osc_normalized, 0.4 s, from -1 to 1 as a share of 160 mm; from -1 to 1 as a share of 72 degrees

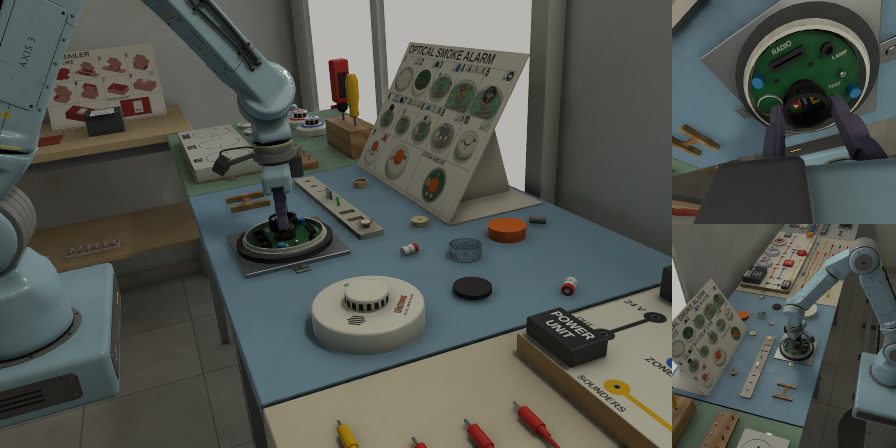R 483 30 55, 1 0 -100, -25 -97 0, 45. Base. Camera 302 -836 384, 28 88 -38, 94 -33 -9

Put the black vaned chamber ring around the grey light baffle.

[0.001, 0.000, -0.052, 0.005, 0.009, 0.000, -0.10, 0.000, 0.000, 0.000]
